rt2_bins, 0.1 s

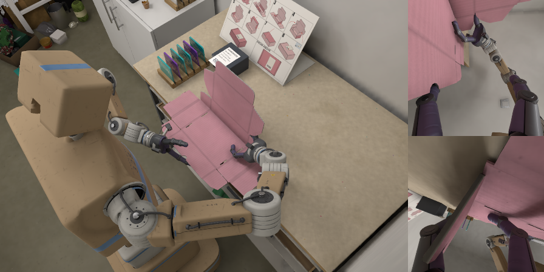R 473 -110 874, 7 85 -53, -94 -12 -32, 45, tips 0 -31 146, 0 30 146. L 282 -53 915, 42 -91 2, 0 1 100, 126, tips 0 73 146, 0 -73 147. Base. Camera 60 -624 1968, 25 48 -84, 79 -60 -11

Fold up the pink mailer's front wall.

0 128 128 128 128 128 128 159 128 128 128 128 128 128 132 122 138 133 130 116 0 128 128 128 128 128 128 128 128 128
